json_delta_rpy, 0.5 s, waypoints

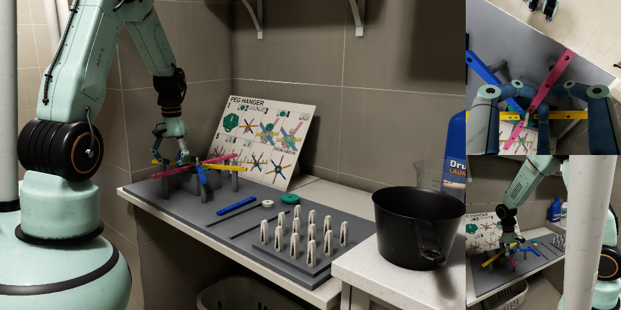R 354 187 120, 0 0 -100, 5 100 0, 28, tips 0 -22 132, 19 11 132, -18 11 132. Base. Camera -288 -783 479, 65 71 -28, 73 -68 -2

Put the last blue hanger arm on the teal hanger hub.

{"arm": {"position": {"x": 55.3, "y": -161.2, "z": -11.4}, "rotation": {"roll": -2.9, "pitch": 0.3, "yaw": 4.9}, "thumb": {"thumb_x": 0.0, "thumb_y": 0.4, "thumb_z": 0.0}, "index": {"index_x": -0.2, "index_y": 0.2, "index_z": 0.4}, "middle": {"middle_x": -0.3, "middle_y": 0.1, "middle_z": 0.2}}}
